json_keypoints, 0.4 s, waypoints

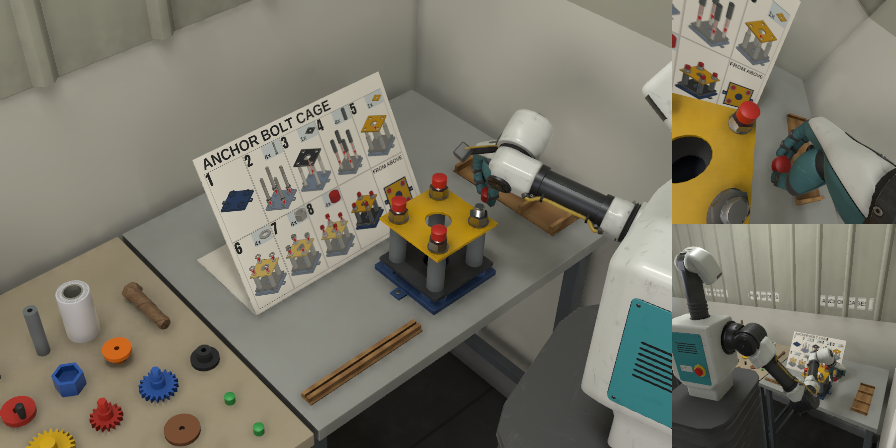R 449 -487 130, 0 0 -100, 74 -68 0, 20, tips 13 24 125, 20 59 125, 5 60 124, -10 41 66, -21 39 60. Base. Camera -102 768 1237, 44 -61 -66, -83 -56 -2
{"arm": {"points": [449.0, -487.1, 249.5, 434.0, -473.6, 129.5, 463.6, -500.6, 129.5], "thumb": [13.0, 24.2, 125.3], "index": [20.4, 58.7, 124.6], "middle": [4.8, 59.8, 123.6], "ring": [-10.1, 40.6, 66.2], "little": [-21.2, 38.8, 59.8]}, "base": [0.0, 0.0, 0.000]}

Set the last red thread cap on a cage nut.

{"arm": {"points": [432.9, -435.6, 317.5, 423.5, -426.8, 197.6, 441.9, -444.0, 197.5], "thumb": [13.2, 34.7, 123.2], "index": [20.2, 55.2, 123.5], "middle": [4.9, 54.4, 121.3], "ring": [-10.2, 40.7, 65.7], "little": [-20.9, 39.2, 59.5]}, "base": [-0.1, 0.1, 0.000]}
